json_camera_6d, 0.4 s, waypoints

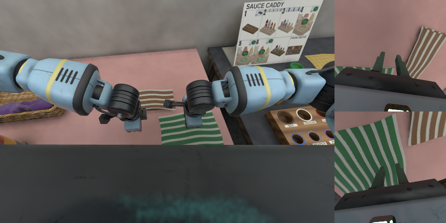R 83 32 551, -2 34 94, -9 -94 34, 30. L -118 44 541, -2 34 94, -9 -94 34, 31. Base. Head 0 60. Camera 1352, 0 -50 -87
{"right": {"position": [0.083, 0.032, 0.551], "rotation": [-0.995, 0.079, -0.054, -0.093, -0.937, 0.335], "gripper": 0.030}, "left": {"position": [-0.118, 0.044, 0.541], "rotation": [-0.996, 0.079, -0.052, -0.092, -0.936, 0.339], "gripper": 0.031}, "base": [0.000, 0.000, 0.000], "head": [0.002, 1.048]}

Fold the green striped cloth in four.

{"right": {"position": [0.185, 0.078, 0.532], "rotation": [-0.991, 0.114, -0.074, -0.135, -0.873, 0.468], "gripper": 0.037}, "left": {"position": [-0.014, 0.098, 0.520], "rotation": [-0.990, 0.123, -0.074, -0.143, -0.874, 0.465], "gripper": 0.038}, "base": [0.000, 0.000, 0.000], "head": [0.001, 1.048]}
